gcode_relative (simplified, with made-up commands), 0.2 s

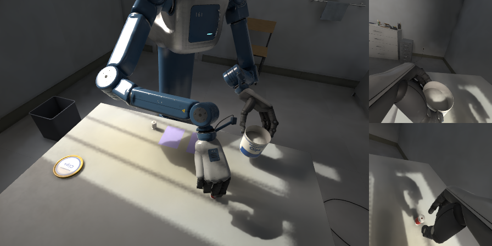R 847 -345 79, 0 1 -100, 97 -25 0, 23, tips 21 35 177, 22 98 178, 9 61 106, -14 57 94, -30 55 85. L 746 -54 152, 58 -45 -68, -61 -80 0, 93, tips 22 -9 177, 29 -127 178, 5 -121 177, -17 -117 173, -39 -122 155. Camera 1119 -658 717, -64 40 -66, 48 88 6

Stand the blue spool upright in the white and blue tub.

T1 G91 G1 X0.0 Y0.0 Z0.0 A0.0 B0.0 C0.0 S23.3
T2 G91 G1 X-0.7 Y2.6 Z-25.7 A-0.8 B-1.0 C0.0 S78.2
